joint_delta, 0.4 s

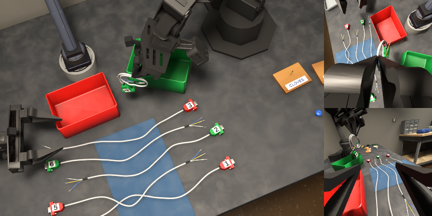R joints 54 2 148 154 56 15, 242 -95 942, 25 96 -12, 96 -26 -5, 66. L joints 61 -13 113 -164 -54 -61, 203 119 1004, 2 -50 -87, -90 37 -23, 3. Camera 642 38 1772, -40 12 -91, 37 93 -4

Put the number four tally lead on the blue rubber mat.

L497550531516631620497
